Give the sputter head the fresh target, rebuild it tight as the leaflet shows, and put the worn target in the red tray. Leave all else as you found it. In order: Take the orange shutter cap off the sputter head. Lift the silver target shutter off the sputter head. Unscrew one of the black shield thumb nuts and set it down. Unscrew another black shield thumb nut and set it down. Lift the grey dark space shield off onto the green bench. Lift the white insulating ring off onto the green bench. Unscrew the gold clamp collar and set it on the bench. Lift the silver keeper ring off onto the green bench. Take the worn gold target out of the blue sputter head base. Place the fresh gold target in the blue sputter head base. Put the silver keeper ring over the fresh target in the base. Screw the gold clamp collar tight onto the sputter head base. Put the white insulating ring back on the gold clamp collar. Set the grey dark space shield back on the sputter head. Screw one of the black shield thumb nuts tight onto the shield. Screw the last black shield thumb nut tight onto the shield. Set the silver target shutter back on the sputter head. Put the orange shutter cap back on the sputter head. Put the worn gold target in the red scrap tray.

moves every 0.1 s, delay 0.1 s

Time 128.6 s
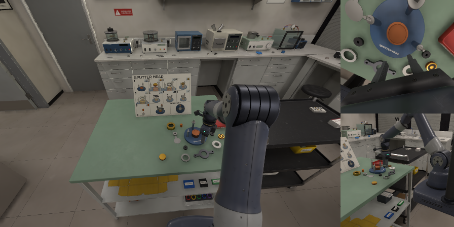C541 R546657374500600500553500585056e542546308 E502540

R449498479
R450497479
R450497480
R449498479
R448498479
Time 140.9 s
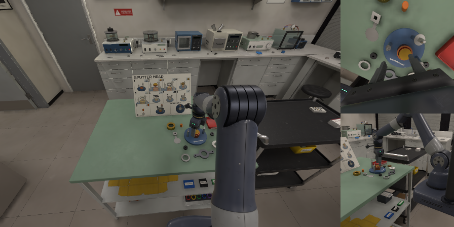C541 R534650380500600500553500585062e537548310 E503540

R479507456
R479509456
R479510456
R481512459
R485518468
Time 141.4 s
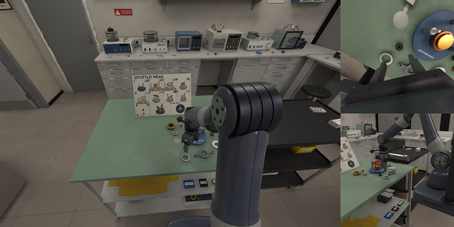C541 R523655357500600500553500585062e532540297 E503540

R491521480
R496517490
R500509497500501500500
hold
hold
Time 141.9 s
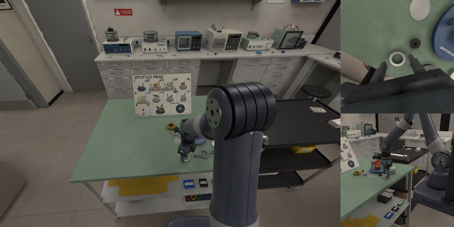C541 R519663349500600500553500585062e530540297 E503540

R500507500
R500513500500500500477
R501510500
hold
hold
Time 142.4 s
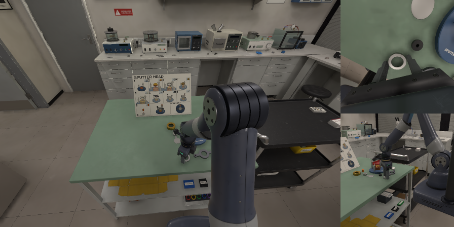C541 R519667349500600500553500585048e529541300 E503540

hold
hold
R500499499500500501492
hold
hold
hold
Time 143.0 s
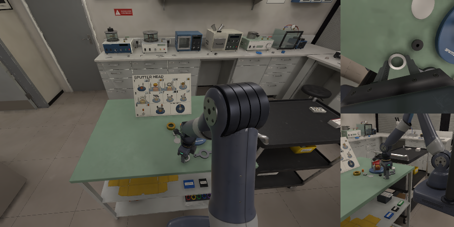C541 R519667349500600500553500585046e529541300 E503540

hold
R501490500
R501480501
R505475508
R510474518
R515479530
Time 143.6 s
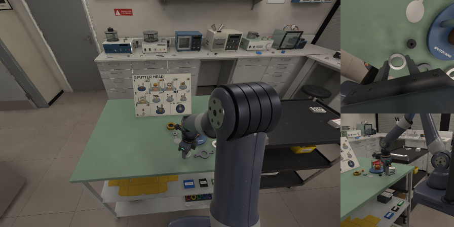C541 R520659352499600500553500585046e531539296 E503540

R519485539
R522489544
R522489543500500499500
R521489541
R520490540
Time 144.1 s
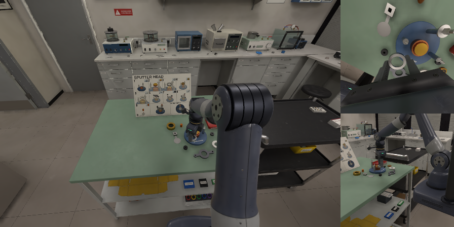C541 R531651374500600499553501585046e535544304 E502540

R518499535
R514508526
R507510513
R502507503
R500504499
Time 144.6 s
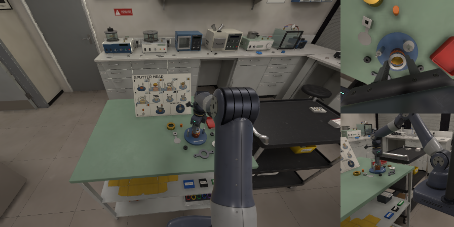C541 R538653388500600499553501585046e538552315 E502540

R500502499
hold
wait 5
R500499498
hold
hold
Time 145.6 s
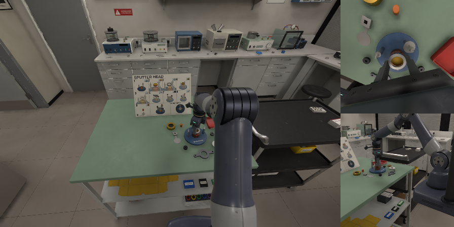C541 R537654388500600500553500585046e538552316 E503540

hold
hold
R501500499
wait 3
R500501499
R500504499e500505500
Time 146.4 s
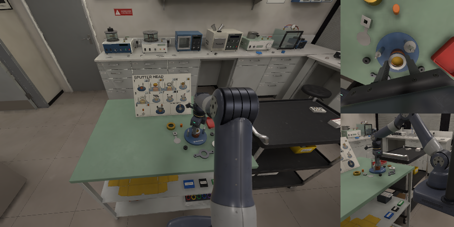C541 R537654388500600500553500585046e538552316 E503540

R501507499e500508499
R501505499e500506499
hold
hold
R500501499500500500510
